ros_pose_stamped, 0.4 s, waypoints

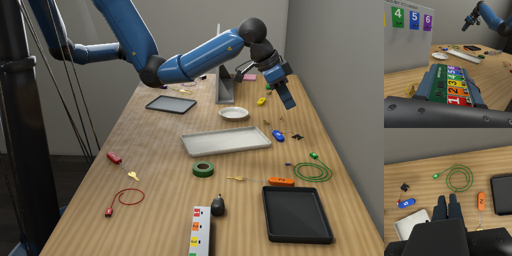R 338 -734 198, 35 -36 -87, -72 -70 0, 7. L 479 40 142, 0 -100 0, -100 0 0, 37. Base. Camera -595 -1314 617, 63 65 -42, 72 -70 -1
right_pose: {position: {x: 0.3377, y: -0.7344, z: 0.1982}, orientation: {x: 0.890, y: -0.375, z: 0.238, w: 0.101}}
right_gripper: {position: 0.0075}
left_pose: {position: {x: 0.4788, y: 0.0399, z: 0.1423}, orientation: {x: 0.501, y: -0.500, z: 0.498, w: 0.500}}
left_gripper: {position: 0.0366}
base: {forward: 0.0000, left: 0.0000, turn_left: 0.000}

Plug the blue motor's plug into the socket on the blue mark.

right_pose: {position: {x: 0.3320, y: -0.7304, z: 0.0688}, orientation: {x: 0.885, y: -0.385, z: 0.239, w: 0.104}}
right_gripper: {position: 0.0125}
left_pose: {position: {x: 0.4792, y: 0.0402, z: 0.1420}, orientation: {x: 0.501, y: -0.500, z: 0.498, w: 0.500}}
left_gripper: {position: 0.0258}
base: {forward: -0.0002, left: -0.0001, turn_left: 0.000}
